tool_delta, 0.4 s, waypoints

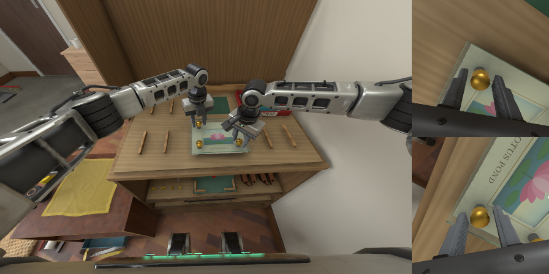R 131 422 324, 0 100 0, -73 0 68, 36. L -30 422 422, 0 100 0, 95 0 32, 36. Base. Camera 1271, 0 78 63, 100 0 0

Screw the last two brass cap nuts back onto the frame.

R500500500500500388500 L500500500500500387500 B500500500
